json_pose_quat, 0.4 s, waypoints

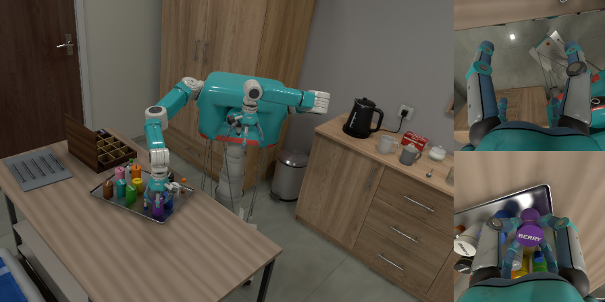R 623 -276 70, -1 1 -100, 17 -98 -1, 38, tips 0 -24 123, 25 0 123, 0 27 123, -26 0 123. L 418 31 308, 0 0 -100, 0 -100 0, 126, tips 0 73 123, 73 0 123, 0 -73 123, -73 0 123. Base. Camera 1819 7 1071, -86 -3 -51, -10 99 12
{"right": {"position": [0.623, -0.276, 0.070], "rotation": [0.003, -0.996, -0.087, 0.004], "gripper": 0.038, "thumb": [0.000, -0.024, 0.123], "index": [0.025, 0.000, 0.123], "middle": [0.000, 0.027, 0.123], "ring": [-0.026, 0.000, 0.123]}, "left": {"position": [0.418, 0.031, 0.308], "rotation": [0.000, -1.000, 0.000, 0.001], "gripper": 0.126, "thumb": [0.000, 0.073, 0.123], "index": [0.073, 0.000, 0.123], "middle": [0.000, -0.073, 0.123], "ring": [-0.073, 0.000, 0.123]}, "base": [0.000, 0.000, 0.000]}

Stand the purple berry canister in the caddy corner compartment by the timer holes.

{"right": {"position": [0.622, -0.277, 0.140], "rotation": [0.004, -0.996, -0.088, 0.004], "gripper": 0.023, "thumb": [0.000, -0.012, 0.118], "index": [0.007, 0.000, 0.115], "middle": [0.000, 0.010, 0.116], "ring": [-0.011, 0.000, 0.116]}, "left": {"position": [0.418, 0.030, 0.308]}}
